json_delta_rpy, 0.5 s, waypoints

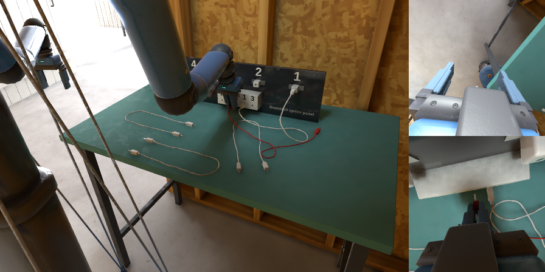R 576 -312 57, 32 -10 -94, -31 -95 0, 11. L 557 408 131, 0 0 -100, 0 -100 0, 94. Base. Camera -411 -448 546, 82 21 -53, 21 -98 -7

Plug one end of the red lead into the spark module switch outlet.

{"right": {"position": {"x": 14.7, "y": -4.8, "z": 0.4}, "rotation": {"roll": -0.3, "pitch": -0.3, "yaw": 0.0}, "grip": 0.00}, "left": {"position": {"x": 0.1, "y": -0.2, "z": 0.1}}, "base": {"forward": 0.1, "left": 0.0, "turn_left": 0.0}}
